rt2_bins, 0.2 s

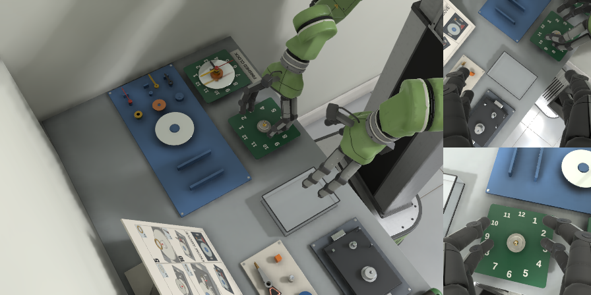R 379 -39 71, 52 21 -83, 37 -93 0, 72, tips 18 -45 147, 18 43 147, -18 43 147, -18 -44 147. L 346 164 212, 31 -28 -91, -71 -70 -2, 126, tips 18 74 147, 18 -74 147, -18 -74 147, -18 74 147. Base. Camera 718 499 1054, -20 -45 -87, -92 39 1

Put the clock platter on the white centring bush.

0 144 119 137 128 130 121 100 128 128 128 128 128 128 128 128 128 128 128 128 128 128 128 128 128 128 0 128 128 128 128 128 128 128 128 128 128 128 128 128 128 128
